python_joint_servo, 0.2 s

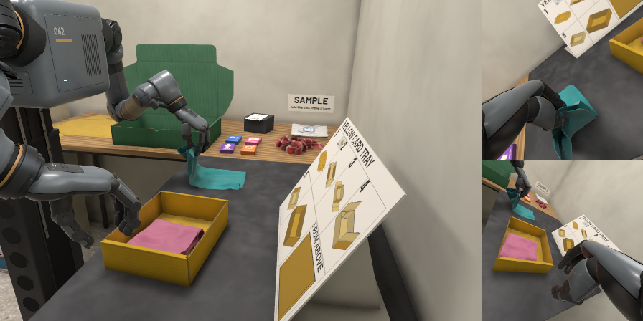R joints 114 126 -137 112 143 -43 -77, 416 -432 175, 14 15 -98, 64 74 20, 34, tips 17 21 123, 26 72 125, 6 71 125, -15 72 121. L joints -11 28 -41 139 -10 -88 46, 385 128 107, -6 0 -100, -100 -2 6, 0, tips 16 -42 124, 24 -56 125, 6 -58 126, -13 -46 119. Torso joints 704. Base. Camera 680 -813 444, -14 92 -35, 99 16 1
right.servo_j([1.989, 2.202, -2.390, 1.959, 2.491, -0.757, -1.338])
right.gripper.move(0.034)
right.move_thumb(0.017, 0.021, 0.123)
right.move_index(0.026, 0.072, 0.125)
right.move_middle(0.006, 0.071, 0.125)
right.move_ring(-0.015, 0.072, 0.121)
left.servo_j([-0.189, 0.495, -0.712, 2.430, -0.179, -1.540, 0.798])
left.gripper.move(0.000)
left.move_thumb(0.016, -0.042, 0.124)
left.move_index(0.024, -0.056, 0.125)
left.move_middle(0.006, -0.058, 0.126)
left.move_ring(-0.013, -0.046, 0.119)
torso.move(0.704)
base.move(0.000, 0.000, 0.000)

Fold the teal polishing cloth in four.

right.move_middle(0.006, 0.072, 0.125)
right.move_ring(-0.014, 0.072, 0.120)
left.servo_j([-0.121, 0.462, -0.671, 2.405, -0.088, -1.620, 0.762])
left.move_thumb(0.019, -0.062, 0.116)
left.move_index(0.023, -0.043, 0.120)
left.move_middle(0.006, -0.050, 0.122)
